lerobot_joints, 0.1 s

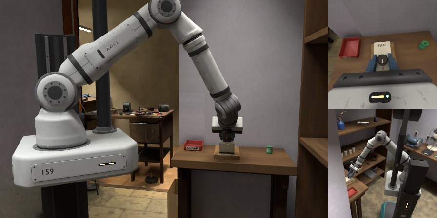R joints -78 47 103 86 44 40, 31 621 77, -62 44 -65, 58 81 0, 30. Torso joints 513. Base. Camera 916 -9 323, -92 37 -12, 37 93 -1
{"j1.pos": -78.2, "j2.pos": 47.3, "j3.pos": 103.4, "j4.pos": 85.7, "j5.pos": 44.3, "j6.pos": 40.2, "grip.pos": 27, "t1.pos": 512.9, "forward.pos": 0.0, "left.pos": 0.0, "turn_left.pos": 0.0}

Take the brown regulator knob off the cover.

{"j1.pos": -78.2, "j2.pos": 46.9, "j3.pos": 103.5, "j4.pos": 85.5, "j5.pos": 44.3, "j6.pos": 40.5, "grip.pos": 0, "t1.pos": 512.9, "forward.pos": 0.0, "left.pos": 0.0, "turn_left.pos": 0.0}
